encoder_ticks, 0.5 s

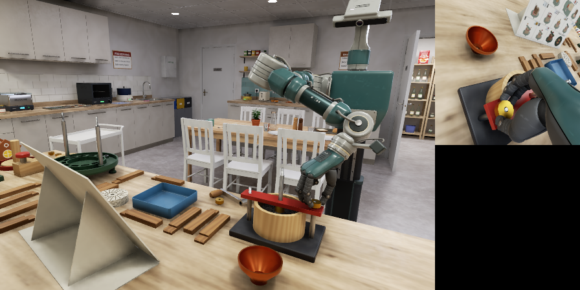R joints 102 14 -118 100 71 -90 136, 532 -21 130, -1 -1 -100, 66 -75 0, 22, tips 16 29 123, 23 66 124, 6 67 124, -10 42 56, -22 41 51. Torso joints 817. Base. Camera 1244 93 447, -84 -49 -24, -51 86 1
3208,2207,702,3187,2855,1027,3599,22,16,29,123,23,66,124,6,67,124,-10,42,56,-22,41,51,817,0,0,2048

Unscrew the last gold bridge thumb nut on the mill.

3263,2400,620,3330,2629,1488,3029,8,17,57,113,22,54,121,6,54,119,-10,42,56,-22,42,51,817,0,0,2048
